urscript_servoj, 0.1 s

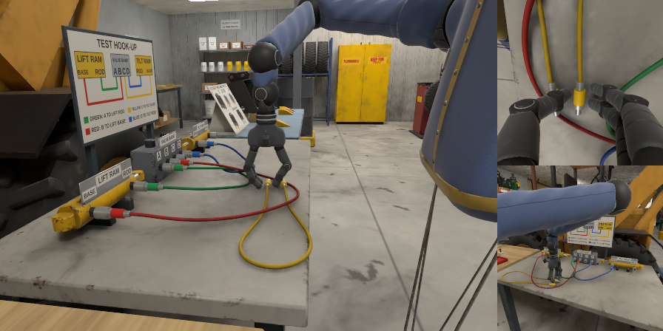R joints 107 44 -122 129 -67 -2 163, 569 -220 22, -1 0 -100, 99 15 -1, 29, tips 0 -26 176, 15 25 178, -15 25 178. Torso joints 679. Base. Camera 331 758 354, 28 -92 -27, -96 -28 -2
servoj([1.8729, 0.7603, -2.1324, 2.2558, -1.1678, -0.0375, 2.8443])
rq_move(206)
set_thumb([0.000, -0.026, 0.176])
set_index([0.015, 0.025, 0.178])
set_middle([-0.015, 0.025, 0.178])
set_torso([0.679])
set_base([0.000, 0.000, 0.0000])

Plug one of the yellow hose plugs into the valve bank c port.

rq_move(205)
set_thumb([0.000, -0.027, 0.177])
set_middle([-0.015, 0.026, 0.179])
